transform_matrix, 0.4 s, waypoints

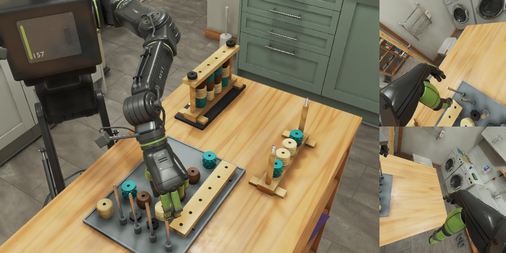R 580 -181 341, 0 0 -100, 100 0 0, 96, tips 15 -12 123, 21 106 124, 4 106 125, -13 107 122, -28 104 102. L 723 157 191, 0 0 -100, -98 -17 0, 54, tips 15 -12 125, 24 -81 126, 6 -81 126, -10 -40 66, -21 -39 60. Base. Camera 1302 27 938, -71 24 -66, 34 94 -2
right matrix: 0.000 1.000 -0.003 0.580 1.000 0.000 0.000 -0.181 0.000 -0.003 -1.000 0.341; gripper: 0.096; thumb: 0.015 -0.012 0.123; index: 0.021 0.106 0.124; middle: 0.004 0.106 0.125; ring: -0.013 0.107 0.122; little: -0.028 0.104 0.102
left matrix: 0.173 -0.985 -0.001 0.723 -0.985 -0.173 -0.005 0.157 0.004 0.002 -1.000 0.191; gripper: 0.054; thumb: 0.015 -0.012 0.125; index: 0.024 -0.081 0.126; middle: 0.006 -0.081 0.126; ring: -0.010 -0.040 0.066; little: -0.021 -0.039 0.060
base: 0.000 0.000 0.000

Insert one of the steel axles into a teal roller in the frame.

right matrix: 0.000 1.000 -0.004 0.580 1.000 0.000 -0.001 -0.181 -0.001 -0.004 -1.000 0.341
left matrix: 0.175 -0.985 -0.002 0.723 -0.985 -0.175 -0.004 0.157 0.004 0.002 -1.000 0.184; gripper: 0.029; thumb: 0.015 -0.025 0.125; index: 0.024 -0.069 0.126; middle: 0.006 -0.068 0.126
